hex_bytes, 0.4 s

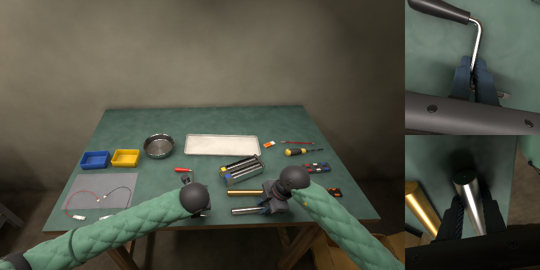R 223 738 403, -31 95 5, 10 9 -99, 24. L -36 742 402, -6 94 34, 99 0 16, 8. Camera 757, 0 67 74, 100 0 0

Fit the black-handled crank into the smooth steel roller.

73572753D9E07D3774FF994E82D55E6F18C5778FFC
